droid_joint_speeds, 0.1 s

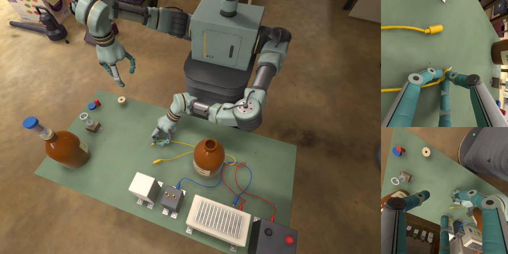R joints 131 55 -101 106 -111 134 93, 408 -309 310, 0 0 -100, 0 100 0, 66, tips 0 -41 147, 35 20 146, -35 21 147. L joints 86 -1 -109 102 57 -74 -72, 503 -176 18, 55 -40 -73, 60 -42 68, 8, tips 0 10 146, 13 -5 146, -12 -5 147. Torso joints 246. Base. Camera 828 139 850, -47 -20 -86, -34 94 -3

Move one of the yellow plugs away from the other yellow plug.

[-0.22, 0.23, 0.22, 0.08, 0.00, -0.48, -0.06, 0.57, 0.000, 0.040, -0.001, -0.027, -0.023, 0.001, 0.032, -0.020, -0.003, 0.00, 0.00, 0.00, -0.01, 0.00, 0.00, -0.01, 1.00, 0.000, 0.000, 0.000, 0.000, 0.000, 0.000, 0.000, 0.000, 0.000, 0.000, 0.000, 0.000, 0.00]
